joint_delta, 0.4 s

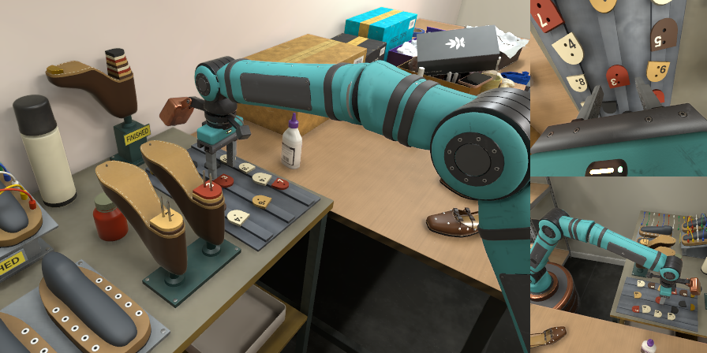R joints 25 31 73 0 77 -9, 870 -370 58, 0 0 -100, 26 96 0, 57. Base. Camera 489 389 622, 27 -77 -57, -93 -35 3

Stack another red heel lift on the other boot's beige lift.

R500504519500477500500 B500500500
